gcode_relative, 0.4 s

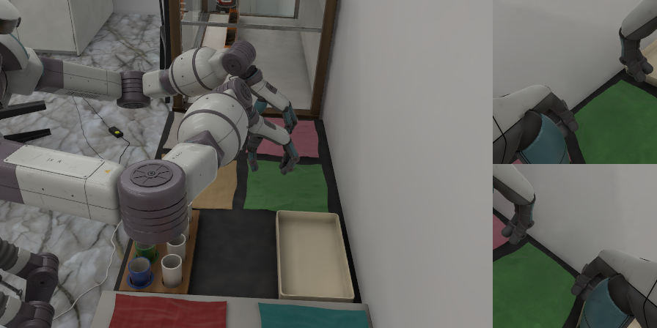R 821 -68 145, 0 0 -100, 99 -14 0, 60, tips 22 19 153, 30 98 155, 6 100 154. L 875 112 142, -1 -1 -100, -93 37 1, 60, tips 21 -18 153, 29 -98 155, 6 -98 154. Base. Camera 483 -1104 927, 21 79 -58, 97 -22 5

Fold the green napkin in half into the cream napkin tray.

T1 G91 G1 X42.5 Y-13.1 Z-61.8 A0.3 B-0.3 C-1.1 S60.1
T1 M100 (thumb) -1.5 -9.5 0.6
T1 M100 (index) -0.1 4.9 0.5
T1 M100 (middle) 0.0 0.6 0.7
T2 G91 G1 X42.6 Y-11.8 Z-58.1 A0.2 B-0.3 C2.9 S60.5
